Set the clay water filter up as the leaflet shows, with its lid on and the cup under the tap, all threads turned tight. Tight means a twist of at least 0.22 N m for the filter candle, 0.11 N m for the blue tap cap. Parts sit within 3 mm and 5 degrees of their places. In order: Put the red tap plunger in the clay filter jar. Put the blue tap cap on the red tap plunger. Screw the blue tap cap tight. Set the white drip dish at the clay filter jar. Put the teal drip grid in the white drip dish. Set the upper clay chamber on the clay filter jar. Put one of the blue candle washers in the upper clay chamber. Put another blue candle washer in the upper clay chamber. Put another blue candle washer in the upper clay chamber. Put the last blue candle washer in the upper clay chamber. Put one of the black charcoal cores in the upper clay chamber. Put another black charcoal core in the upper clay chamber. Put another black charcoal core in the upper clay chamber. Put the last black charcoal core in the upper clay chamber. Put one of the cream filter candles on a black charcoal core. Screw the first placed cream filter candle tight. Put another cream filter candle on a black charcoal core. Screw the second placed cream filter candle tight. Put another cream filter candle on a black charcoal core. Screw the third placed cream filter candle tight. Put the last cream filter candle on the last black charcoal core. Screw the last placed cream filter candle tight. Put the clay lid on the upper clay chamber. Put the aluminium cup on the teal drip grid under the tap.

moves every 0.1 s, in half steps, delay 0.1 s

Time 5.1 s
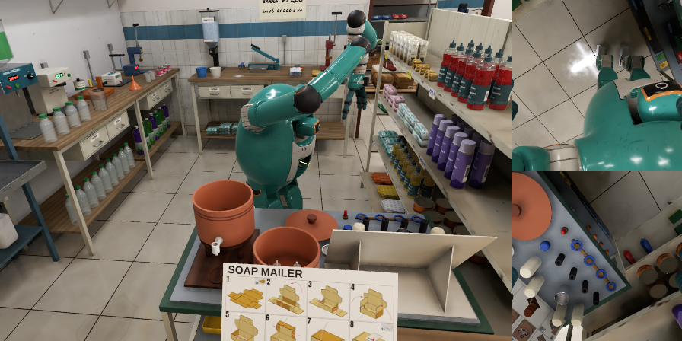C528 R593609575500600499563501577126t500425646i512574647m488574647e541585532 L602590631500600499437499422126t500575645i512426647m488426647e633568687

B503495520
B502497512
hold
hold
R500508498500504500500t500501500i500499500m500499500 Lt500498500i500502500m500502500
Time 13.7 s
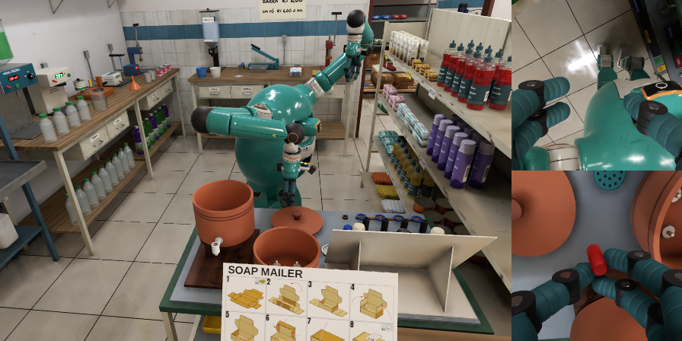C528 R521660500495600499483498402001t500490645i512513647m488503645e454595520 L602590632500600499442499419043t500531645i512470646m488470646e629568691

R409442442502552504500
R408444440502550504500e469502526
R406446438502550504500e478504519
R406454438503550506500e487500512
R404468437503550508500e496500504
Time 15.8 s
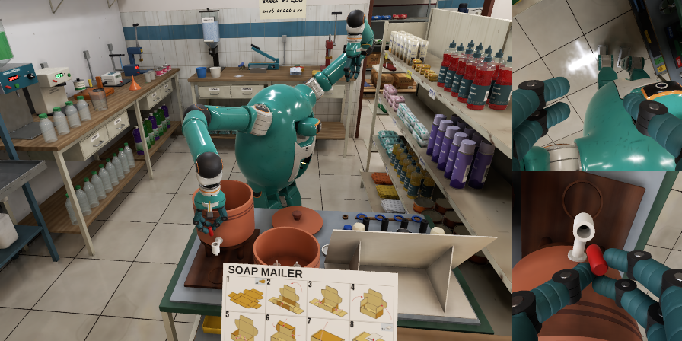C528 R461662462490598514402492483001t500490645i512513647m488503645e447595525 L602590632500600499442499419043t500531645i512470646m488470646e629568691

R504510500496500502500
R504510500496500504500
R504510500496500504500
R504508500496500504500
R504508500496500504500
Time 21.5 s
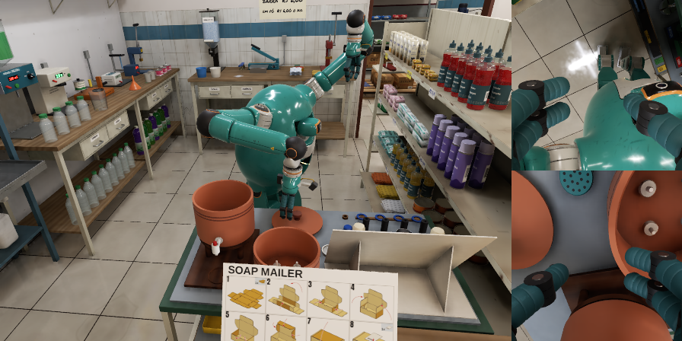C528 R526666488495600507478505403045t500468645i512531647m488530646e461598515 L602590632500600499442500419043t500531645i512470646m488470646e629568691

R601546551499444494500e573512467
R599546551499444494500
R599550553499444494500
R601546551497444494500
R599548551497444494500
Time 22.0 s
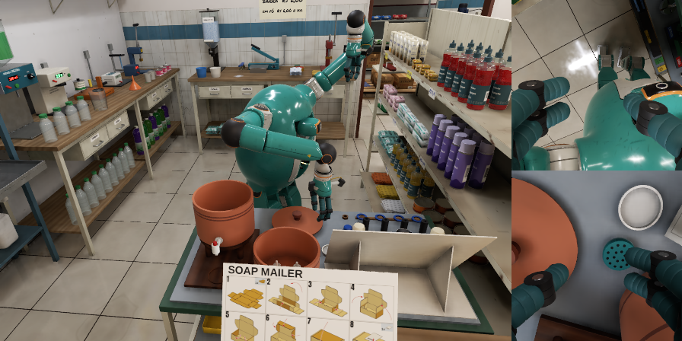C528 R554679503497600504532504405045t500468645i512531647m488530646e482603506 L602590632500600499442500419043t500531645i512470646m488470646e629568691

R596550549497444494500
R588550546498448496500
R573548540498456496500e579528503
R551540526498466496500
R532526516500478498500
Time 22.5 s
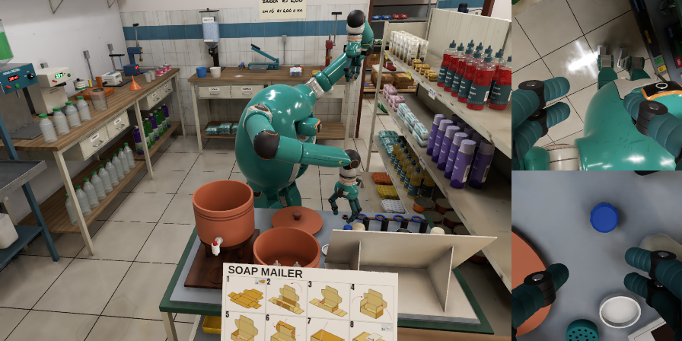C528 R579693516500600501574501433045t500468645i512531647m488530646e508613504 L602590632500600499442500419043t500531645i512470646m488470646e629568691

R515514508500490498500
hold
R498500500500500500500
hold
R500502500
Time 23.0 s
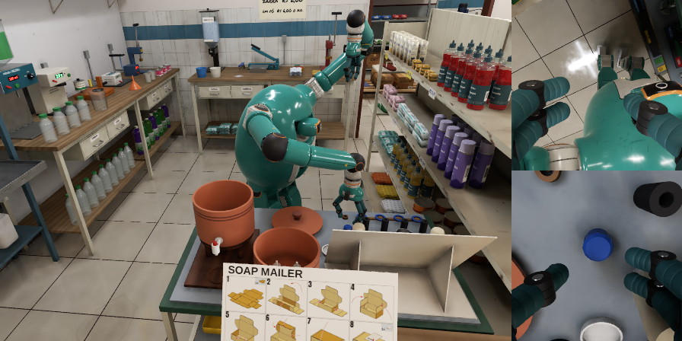C528 R583697519501600500581500441045t500468645i512531647m488530646e512615504 L602590632500600499442500419043t500531645i512470646m488470646e629568691

R500510500
R500520502
R502534502
R504544504500502502500
R502544504
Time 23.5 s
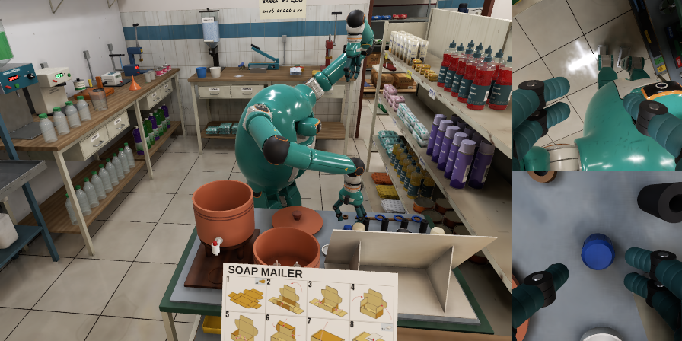C528 R583702519500600500580500441045t500468645i512531647m488530646e513618504 L602590632500600499442499419043t500531645i512470646m488470646e629568691

R500538502
R500526500
R500516500
R500506500
hold
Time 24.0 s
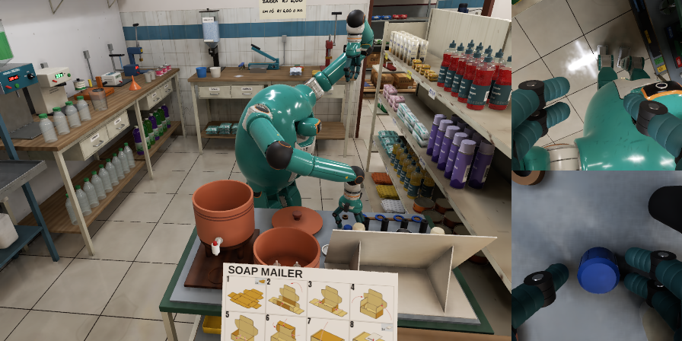C528 R583710519500600500580501440045t500468645i512531647m488530646e516623505 L602590632500600499442499419043t500531645i512470646m488470646e629568691

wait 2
Rt500508500i500492500m500492500
Rt500511500i500488500m500488500
Rt500511500i500488500m500488500
Rt500505500i500496500m500496500
Rt500503499i500498499m500498499
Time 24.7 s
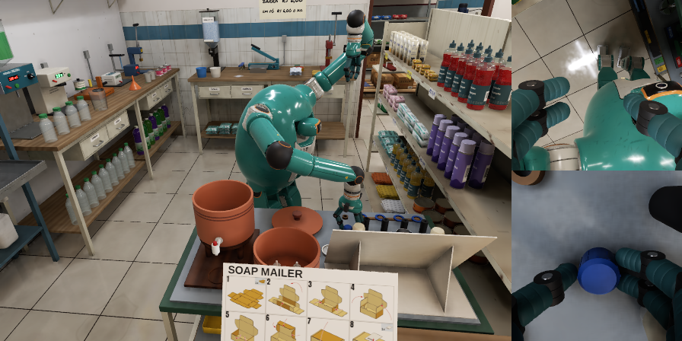C528 R583710519500600500580501440027t500477645i512522647m488521647e516623505 L602590632500600499442499419043t500531645i512470646m488470646e629568691

Rt500507497i500495498m500496498
Rt500510496i500492497m500493497
Rt500509497
Rt500509498i500491498m500492498
Ri500492498
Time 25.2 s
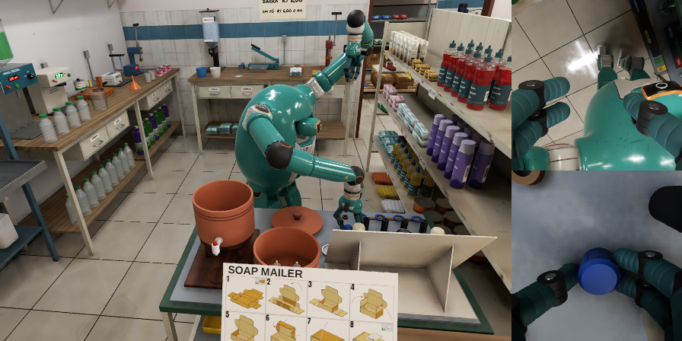C528 R583710519500600500580500440024t500479644i512521646m488520646e516623505 L602590632500600499442499419043t500531645i512470646m488470646e629568691

Rt500509497
hold
hold
R498488498500498500500
R494474497
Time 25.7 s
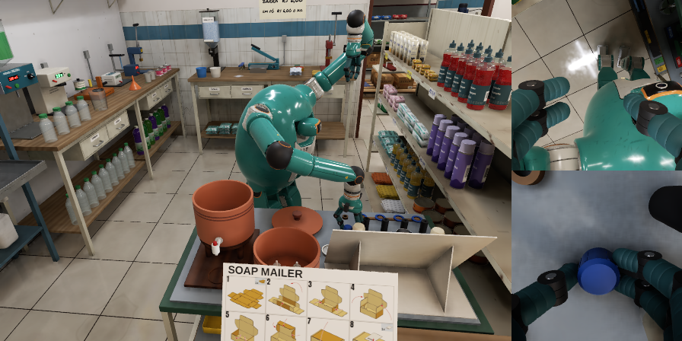C528 R583710519500600500580500440024t500479645i512521646m488519646e516623505 L602590632500600499442499419043t500531645i512470646m488470646e629568691

R483452492500494500500
R468434486500488500500e459454493
R449422474500484500500e437444493
R431420464500480500500
R417426457500478500500
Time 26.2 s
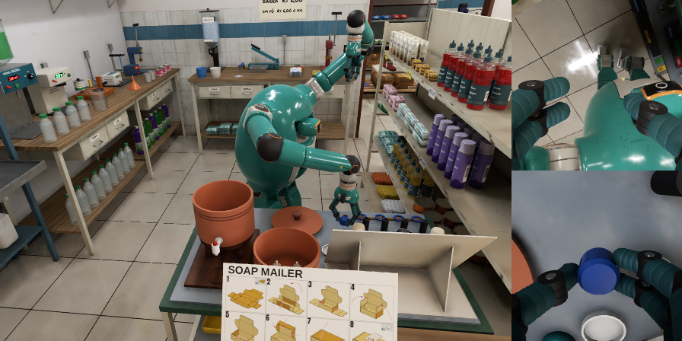C528 R576696516500600500585500447024t500479645i512521646m488519646e506614503 L602590632500600499442499419043t500531645i512470646m488470646e629568691

R406436455500476500500
R402440453500476500500
R402444453500478502500
R402446453500478502500
R402444451502476502500
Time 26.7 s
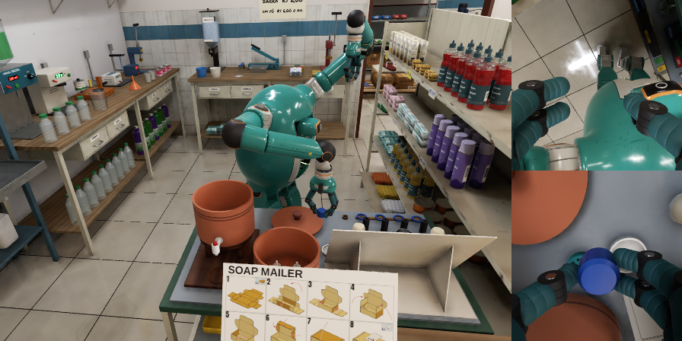C528 R551678503501600499594499467024t500479645i512521646m488520646e477603507 L602590632500600499442499419043t500531645i512470646m488470646e629568691

R400444451502476502500
R400444451500476500500
R400444451500476500500
R402446451500476502500
R402446451500478502500
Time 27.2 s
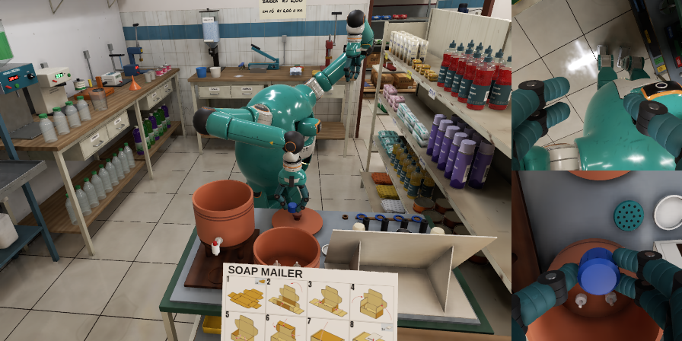C528 R523662489501600500599499489024t500479645i512521646m488520646e454595520 L602590632500600499442499419043t500531645i512470646m488470646e629568691

R400446451500478502500e456496537
R397448449500476502500
R397456449500476500500
R397470447500476502500
R397484446498476502500
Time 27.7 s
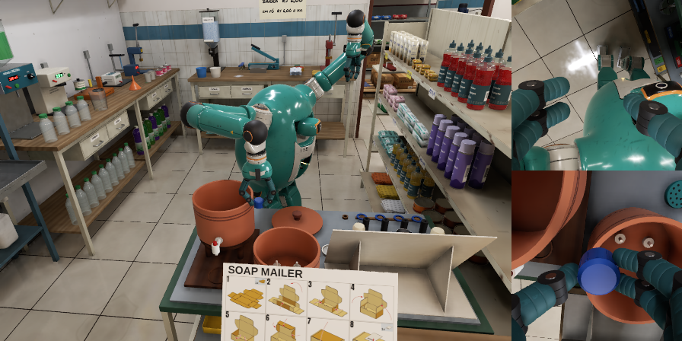C528 R495648475501600500599499511024t500479645i512521646m488519646e443594530 L602590632500600499442499419043t500531645i512470646m488470646e629568691

R401510445498476500500
R407534448500476500500
R421554459500478502500
R438564471498480502500
R460554483498486500500
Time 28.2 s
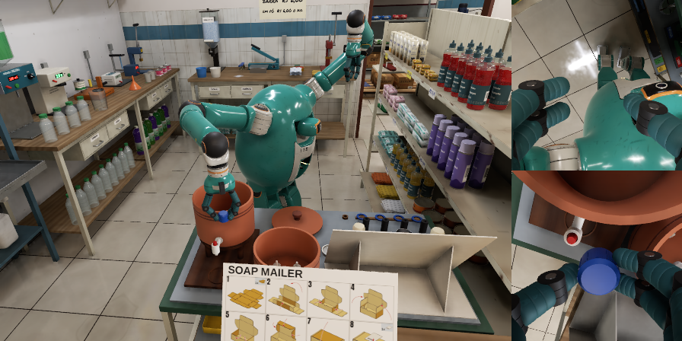C528 R469653461501600501595499532024t500479645i512521646m488519646e441594531 L602590632500600499442499419043t500531645i512470646m488470646e629568691

R477538493498490500500
R492520497
hold
R500500500
R500500500
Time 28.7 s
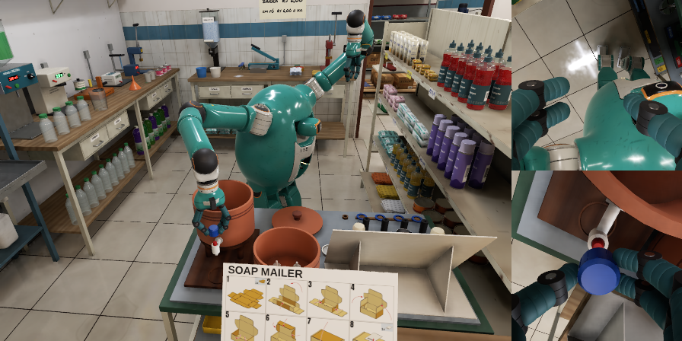C528 R463662459501600500592499540024t500479645i512521646m488519646e442594530 L602590632500600499442499419043t500531645i512470646m488470646e629568691

hold
R500502500
R500504502
R500508502
R500510502
R500510502
R500510500
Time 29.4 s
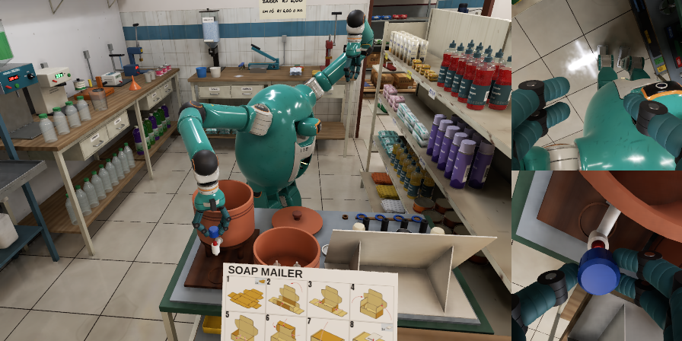C528 R463664459501600500592500540024t500479645i512521646m488519646e441594531 L602590632500600499442499419043t500531645i512470646m488470646e629568691

R498510500
R498510502
R498510502
R498510500
R500510500
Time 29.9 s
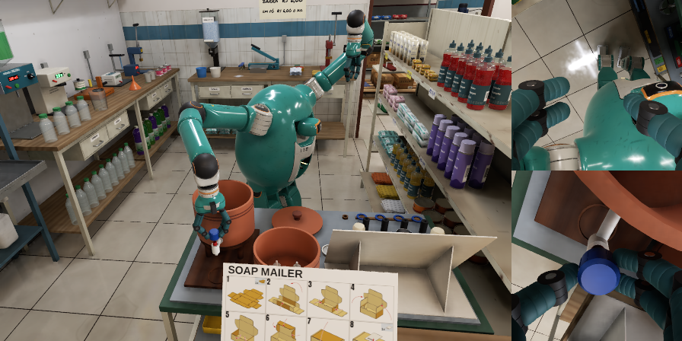C528 R463667460501600500592500540024t500479645i512521646m488519646e441594531 L602590632500600499442499419043t500531645i512470646m488470646e629568691

R500510502
R500510502
R500510500
R500512500
R500512500
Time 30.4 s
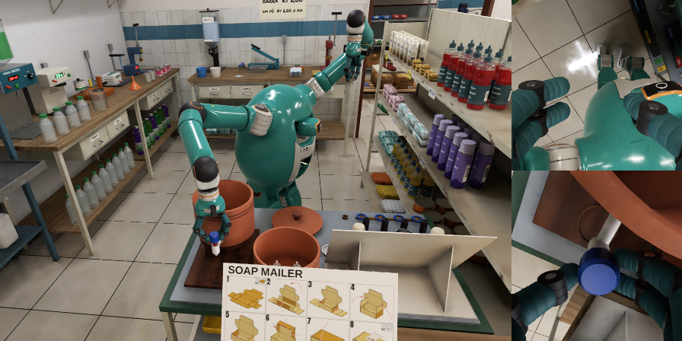C528 R463669460501600500592500540024t500479645i512521646m488519646e442595530 L602590632500600499442499419043t500531645i512470646m488470646e629568691

R500510500
R500510500
R500510502
R500510502
R500510500
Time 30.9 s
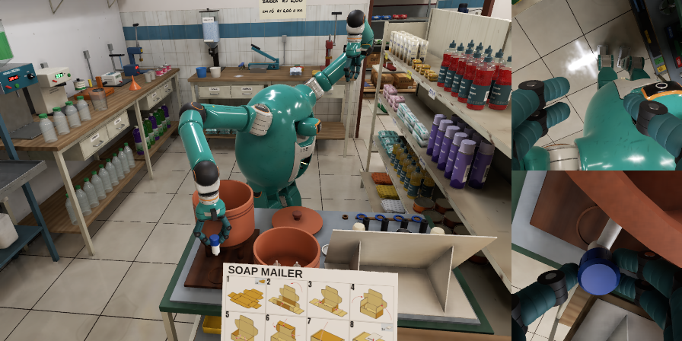C528 R463672460501600500592500540024t500479645i512521646m488519646e442595530 L602590632500600499442499419043t500531645i512470646m488470646e629568691

R500510498
R500508500
R500498500
Rm500494498
hold
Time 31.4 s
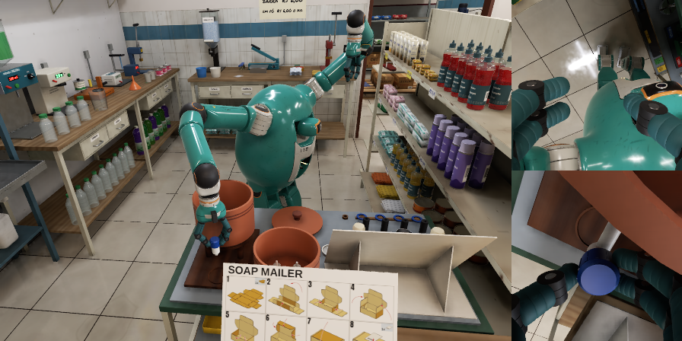C528 R463674460501600500592499540024t500479645i512520646m488519646e442595529 L602590632500600499442500419043t500531645i512470646m488470646e629568691

hold
hold
hold
R498498502500538500500
R498500502500576500500
R500500500500588500500
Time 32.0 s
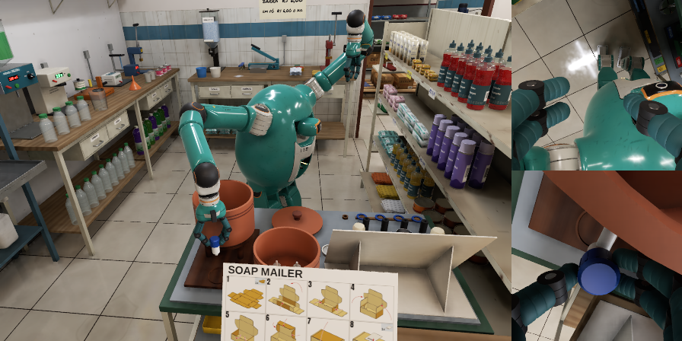C528 R463674460501600500596499529024t500479645i512520646m488519646e442595530 L602590632500600499442499419043t500531645i512470646m488470646e629568691

R500502500500590500500
R500502500504590502500
R500500500510590503500
R500500498525590505500
R498502496539590508500
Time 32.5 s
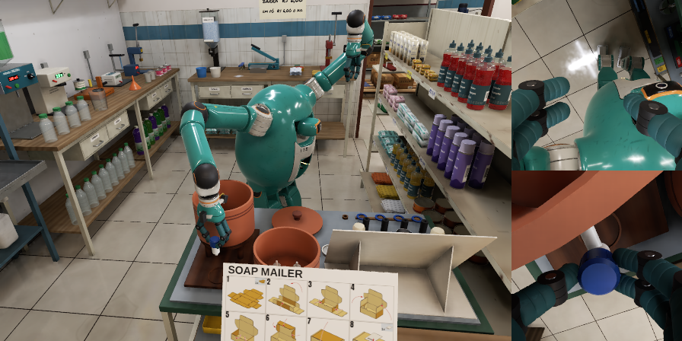C528 R463674460500600504585502447024t500479645i512521646m488520646e444594528 L602590632500600499442499419043t500531645i512470646m488470646e629568691

R497502494542588513500
R500502496536588518500
R500502500523588524500
R500500502509584529500
R500500504506582532500
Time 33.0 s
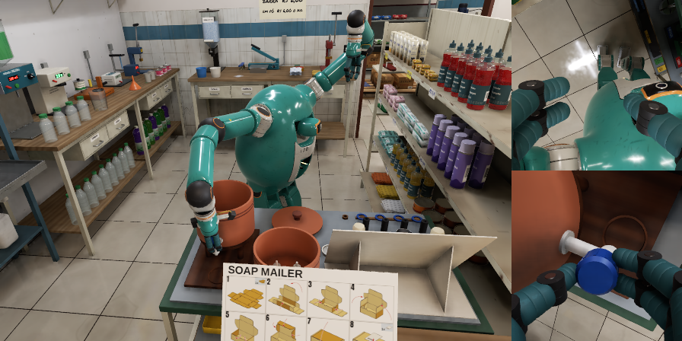C528 R463674459505594534514533407024t500478645i512520646m488519645e460604514 L602590632500600499442500419043t500531645i512470646m488470646e629568691

R500500504504584532500
R500500502504584532500
R500500502503584530500
R500502502503584530500
R500502502503586530500
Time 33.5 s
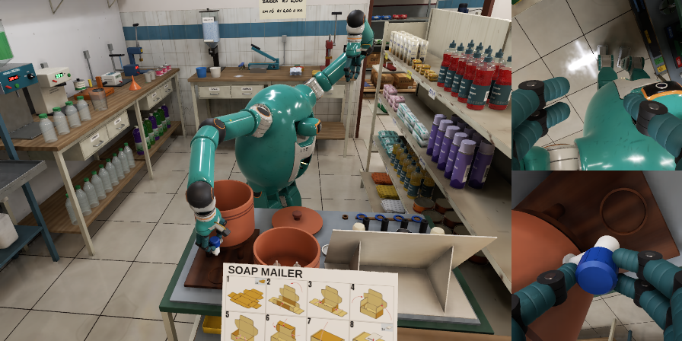C528 R463674460504594533435528430024t500478645i512520646m488519646e460604514 L602590632500600499442499419043t500531645i512470646m488470646e629568691

R502502502503584530500t500511496m500496499e505496495
R500502500504584532500
R500502500504584532500
R500502500503584530500
R500502500503584530500m500494498
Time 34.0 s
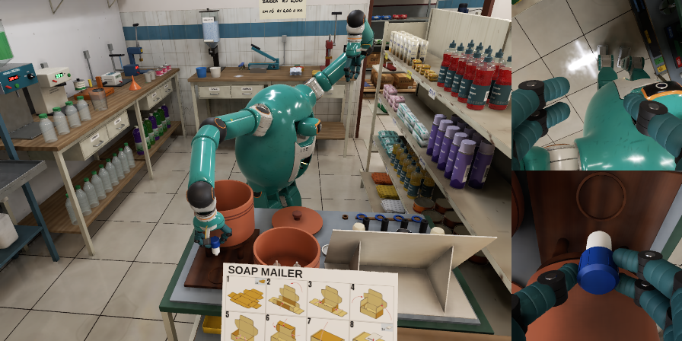C528 R463674460504594533400503502024t500479645i512520646m488520646e460603513 L602590632500600499442499419043t500531645i512470646m488470646e629568691

R498502500504584532500
R498502500504586532500
R498502500503584530500
R496502500504586532500
R496502502503578530500
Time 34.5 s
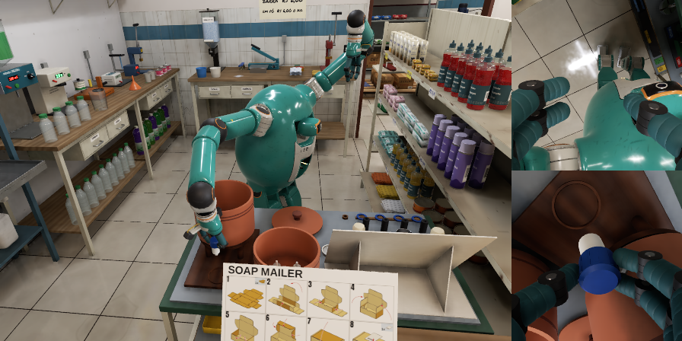C528 R464674459504594533435477573023t500480644i512521646m488520647e461604513 L603590632500600499442499419043t500531645i512470646m488470646e629568691

R496502502502548518500t500508498i500491497m500492498
hold
R498502504502502502500
R498502504
Rt500506499i500493498m500494498
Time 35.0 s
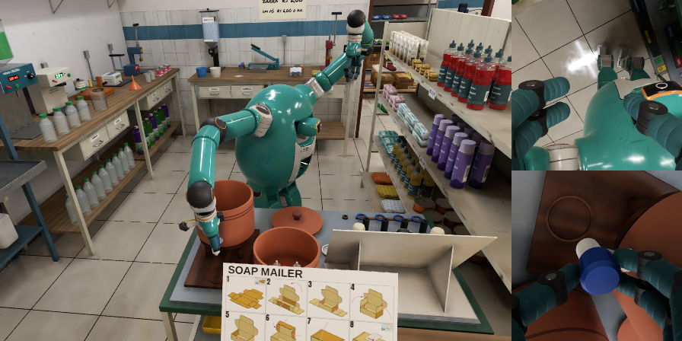C528 R463674459504594533471470591023t500480644i512521647m488520647e461604513 L602590632500600499442499419043t500531645i512470646m488470646e629568691

R498500502t500502499i500498499m500498499
R498496500502492498500t500499500i500501500m500501500
R498488498501458488500t500498500i500503500m500502500
R497480494499422474500t500497500i500504500m500503500
R500484496498408468500t500496500i500505500m500504500
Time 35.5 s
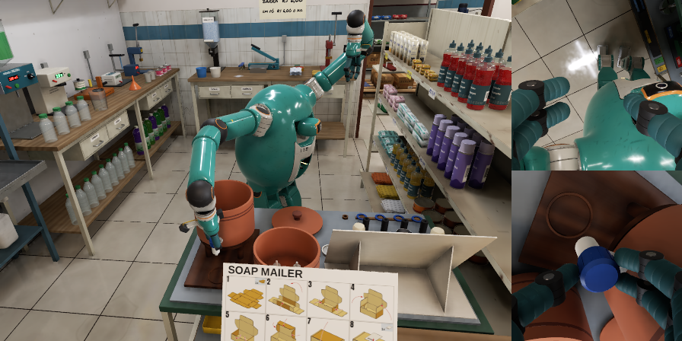C528 R463672459503594534450472582028t500478644i512523647m488522647e461604513 L602590632500600499442499419043t500531645i512470646m488470646e629568691

R502494498498404466500t500495501i500504500m500506500e506494499 Le502500500
R500500500496404466500i500503500m500504500
R500500500496404466500
R498502500498406468500
R500498498498404466500
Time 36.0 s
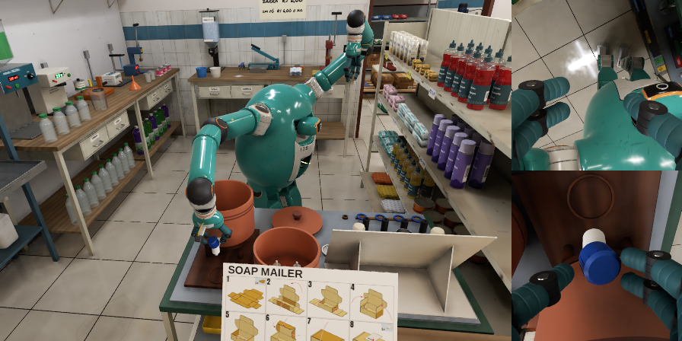C528 R463671458503594534400500509038t500473645i512527647m488527647e462603513 L602590632500600499442499419043t500531645i512470646m488470646e629568691

R502500500496402464500t500499501
R500500502496404464500
R498498502496404466500t500499500
R498500500496406466500
R500500498498404466500
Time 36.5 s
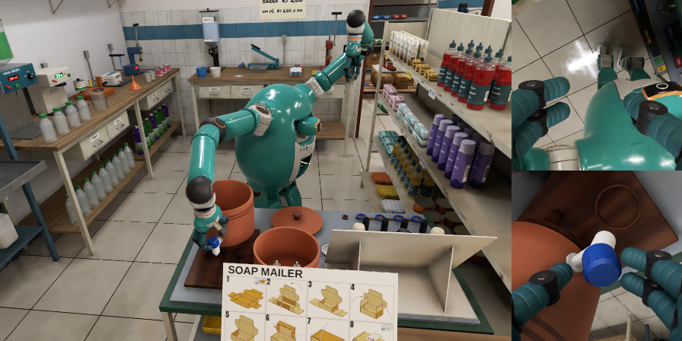C528 R463671458503595532437527427039t500472646i512527647m488527647e460603513 L602590632500600499442499419043t500531645i512470646m488470646e629568691

R502500500498406466500
R502500500496406464500
R498500500496404464500
R498500500496404466500
R500500500496404466500e506498497
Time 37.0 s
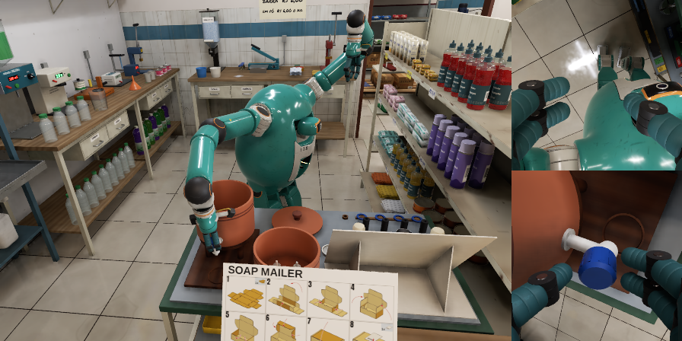C528 R463671458505594533529530409039t500471645i512527647m488527647e460604513 L602590632500600499442499419043t500531645i512470646m488470646e629568691

R500500500498404466500
R502498500498404466500
R500498500496404464500
R498500500496404464500
R500500500496406466500
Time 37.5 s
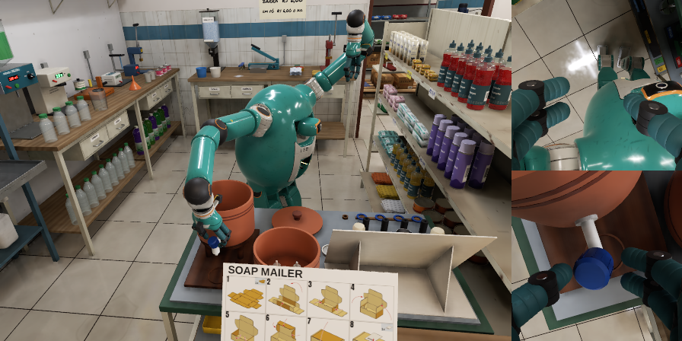C528 R463670458506594534595505470039t500471645i512527647m488527647e461604513 L602590632500600499441499419043t500531645i512470646m488470646e630569691

R500500500496406466500
R500500500496404466500
R500500500496404466500
R500506504498404466500
R501514506498404466500
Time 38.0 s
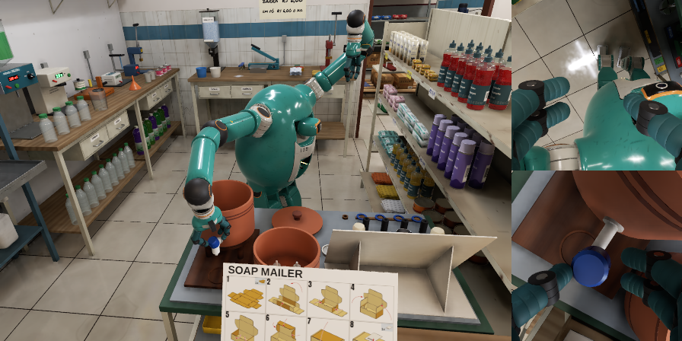C528 R463671458505594535579475557039t500471645i512527647m488527647e461606512 L602590632500600499442499419043t500531645i512470646m488470646e630569691

R501516506496404466500
R500514504496412468500e498494504
R500508502498446480500 Le498496504
R502504502499480492500
R498500500
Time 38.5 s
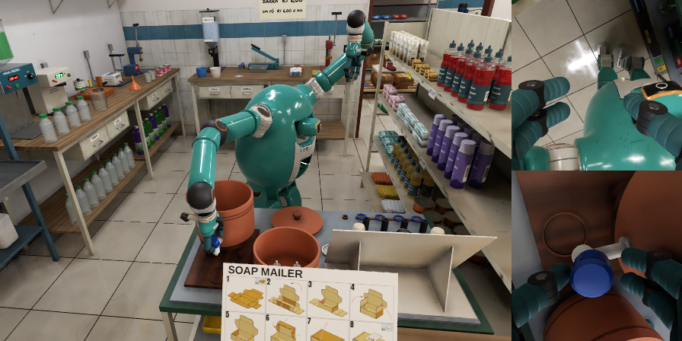C528 R463674459504593535516464592039t500471645i512527647m488527647e461605512 L602590632500600499442499419043t500531645i512470646m488470646e630569691

hold
hold
Rt500504500i500495500m500495499
Rt500512500i500488500m500488499
Ri500488500
Rt500500499i500500499m500500499
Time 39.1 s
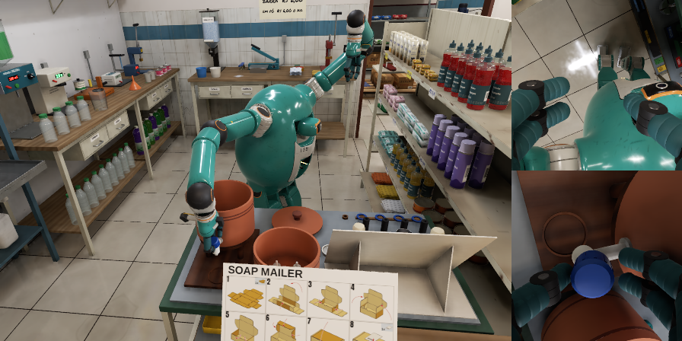C528 R463674459504593535516465592032t500474646i512524647m488524647e461605513 L602590632500600499442499419043t500531645i512470646m488470646e629568691

Rt500502498i500501499m500500499
Rt500505497i500499498m500497498
R500500502500506502500t500507498i500497499
R500500502502540516500t500508498i500494498m500494498
R500498500503576530500i500495499m500494499
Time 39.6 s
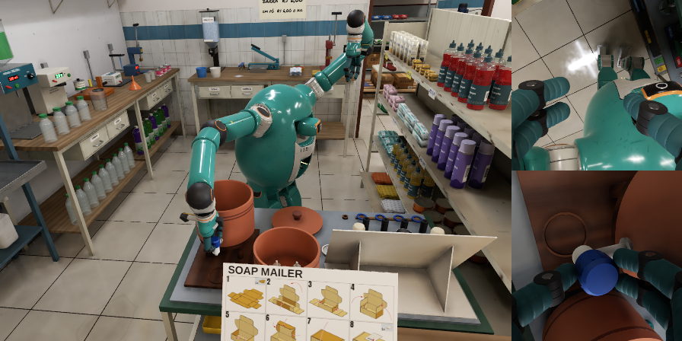C528 R463674459504594535516465592028t500476645i512521646m488522646e461605513 L602590632500600499442500419043t500531645i512470646m488470646e629568691

R500500500504592534500
R500500500502596536500
R500498500502596536500t500508498i500494498
R500498500504594536500m500495499
R502500500504596536500
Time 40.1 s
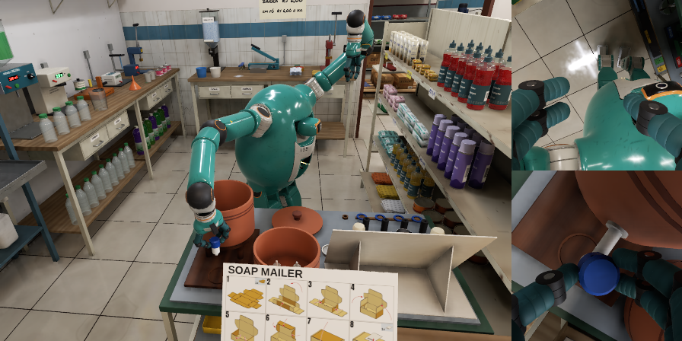C528 R463674460504594535587480545025t500478645i512520646m488520646e461605513 L602590632500600499442499419043t500531645i512470646m488470646e629568691

R502502500502596536500
R500500498502594536500
R500500498504594536500
R498502500504596538500
R498500500504596538500i500497500e506496499
